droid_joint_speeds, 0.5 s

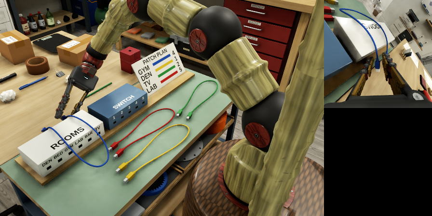R joints 11 52 21 61 51 85 -10, 686 86 55, -23 83 -51, 53 54 65, 29. Torso joints 128. Base. Camera -49 496 670, 48 -64 -60, -79 -61 0

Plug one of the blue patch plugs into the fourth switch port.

[0.00, 0.00, 0.00, 0.00, 0.00, 0.00, 0.00, 1.00, 0.000, 0.000, 0.000, 0.000]
